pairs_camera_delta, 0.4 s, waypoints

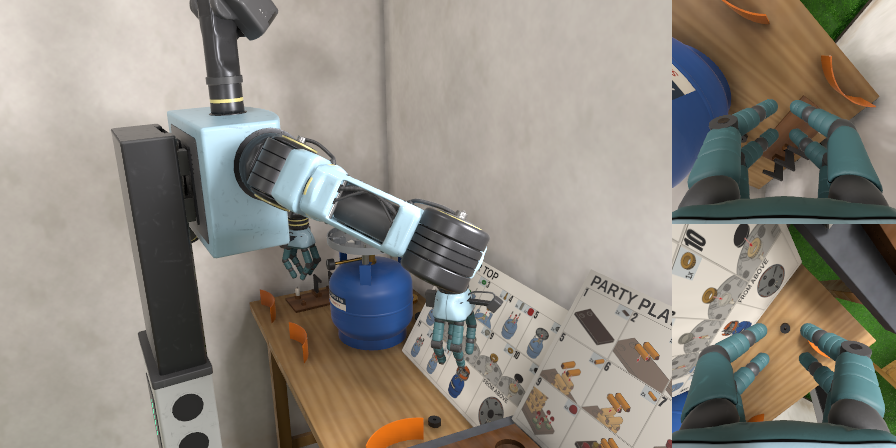R 231 248 1097, 10 96 27, -50 28 -82, 34, tips 19 -25 131, 19 25 131, -19 25 131, -19 -25 131. L -96 136 1605, 5 95 31, -86 -11 50, 12, tips 18 14 131, 19 -14 131, -19 -14 131, -19 14 131. Base. Camera 1466, -5 -95 -31

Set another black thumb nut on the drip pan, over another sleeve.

R: position x=-13 y=+38 z=+20 rotation rx=-2.0 ry=-42.3 rz=-12.7 index index_x=+0 index_y=+0 index_z=+0 middle middle_x=+0 middle_y=+0 middle_z=+1 ring ring_x=+0 ring_y=+1 ring_z=+0 | L: position x=+0 y=+0 z=+0 rotation rx=+0.1 ry=+0.0 rz=+0.0 grip=-1 index index_x=+0 index_y=+0 index_z=+0 middle middle_x=+0 middle_y=+0 middle_z=+0 ring ring_x=+0 ring_y=+0 ring_z=+0 | base forward=+0 left=+0 turn_left=+0.0
